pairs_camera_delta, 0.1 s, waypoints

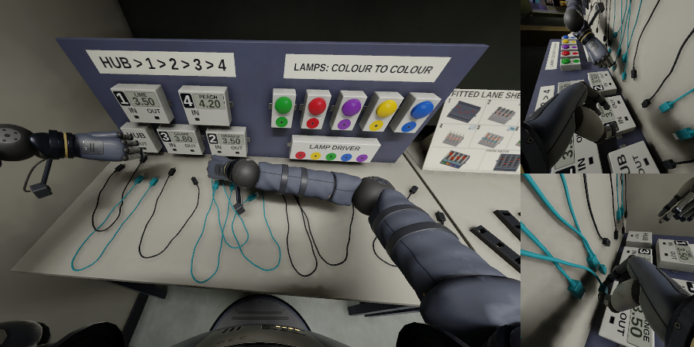R -128 -11 637, 6 -10 99, -100 -5 5, 4, tips 16 34 124, 16 60 125, 6 45 62, -10 43 56, -22 41 51. L -382 -61 534, 5 -11 99, -100 -5 5, 17, tips 15 -24 124, 15 -70 125, 6 -43 74, -10 -40 66, -21 -40 59. Base. Head 0 48. Camera 1325, 0 -67 -74

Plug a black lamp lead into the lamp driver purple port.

R: position x=+0 y=+7 z=+23 rotation rx=+0.0 ry=-0.2 rz=+0.1 grip=-4 thumb thumb_x=+2 thumb_y=+15 thumb_z=-5 index index_x=+2 index_y=-16 index_z=-6 middle middle_x=+0 middle_y=+0 middle_z=+0 ring ring_x=+0 ring_y=-1 ring_z=+0 little little_x=+1 little_y=-1 little_z=+1 | L: position x=+0 y=+0 z=-1 rotation rx=-0.1 ry=+0.4 rz=+0.4 grip=-1 index index_x=+1 index_y=+1 index_z=+0 middle middle_x=+0 middle_y=+0 middle_z=+0 ring ring_x=+0 ring_y=+0 ring_z=+0 little little_x=-1 little_y=+0 little_z=+0 | base forward=+0 left=+0 turn_left=+0.0 | head pan=-0.2 tilt=-0.3
